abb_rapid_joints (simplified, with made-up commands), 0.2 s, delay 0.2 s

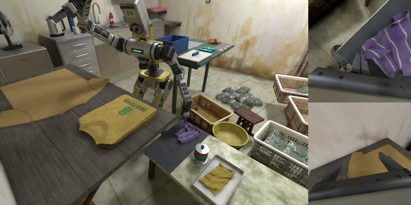R joints 130 33 -77 86 60 -106 -120, 515 -226 900, 81 -35 -46, -39 -92 1, 110. L joints -49 -6 38 92 31 -52 -117, -32 378 52, 0 0 -100, 92 40 0, 2. Torso joints 265. Base. Camera 1018 773 1003, -68 -47 -56, -56 83 -2
T_ROB_R: MoveAbsJ [130.2,32.7,-77.3,86.4,59.9,-106.4,-119.6], v10, fine, tool0;
T_ROB_R: g_MoveTo 110.0;
T_ROB_L: MoveAbsJ [-48.6,-6.0,37.7,92.0,31.0,-52.1,-117.4], v10, fine, tool0;
T_ROB_L: g_MoveTo 1.5;
Set_torso [265.5];
Set_base [0.0,0.0,0.0];

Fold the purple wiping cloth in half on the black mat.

T_ROB_L: MoveAbsJ [-47.4,-7.0,38.6,83.5,33.8,-45.6,-117.6], v200, fine, tool0;
T_ROB_L: g_MoveTo 0.0;
Set_base [0.0,0.1,0.0];
